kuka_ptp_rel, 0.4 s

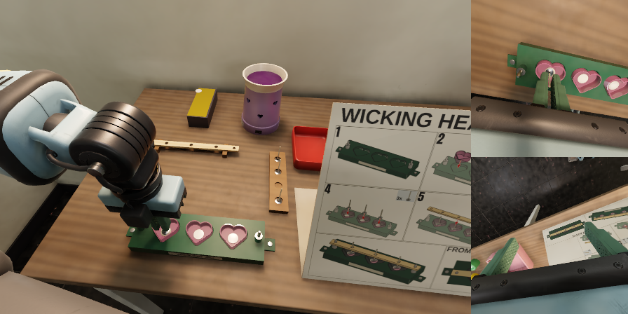R joints 57 119 6 122 131 -100 31, 302 -407 310, 0 0 -100, 0 100 0, 110. L joints 125 55 -98 138 -93 85 93, 360 205 53, 1 0 -100, 17 -99 0, 7. Torso joints 338. Base. Head 16 48. Camera 212 22 447, 64 18 -74, 27 -96 0

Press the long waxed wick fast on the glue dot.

L: PTP_REL {A1 -1.66, A2 -0.20, A3 -0.86, A4 -0.97, A5 -2.20, A6 -0.86, A7 -0.57}
L: GRIP(8.3)
